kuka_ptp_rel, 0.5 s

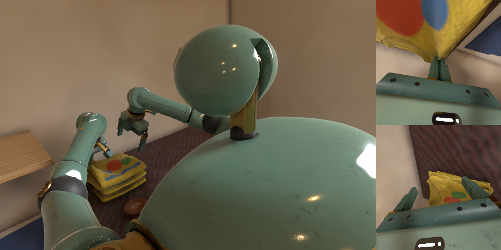R joints 92 15 -57 64 91 -109 -29, 696 -114 133, 42 10 -90, -88 -22 -43, 110. L joints 88 -2 -53 48 63 -102 78, 731 59 92, 53 7 -85, -14 99 -1, 4. Torso joints 273. Base. Camera -72 265 487, 69 -64 -35, -70 -72 -6

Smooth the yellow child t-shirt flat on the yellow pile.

L: PTP_REL {A1 -0.25, A2 -0.26, A3 -0.18, A4 -0.25, A5 -0.88, A6 -0.85, A7 2.84}
L: GRIP(4.9)
